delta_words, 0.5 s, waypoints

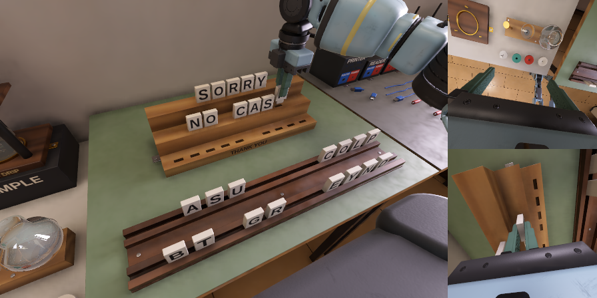R 163 303 524, 0 100 0, 40 0 -92, 11. L -463 173 20, 0 100 0, 91 0 41, 110. Base. Head -24 46. Camera 1290, 0 72 69, 100 0 0

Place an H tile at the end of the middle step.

R down 14 tipaway 0 close 11 L right 0 B500500500 E502500
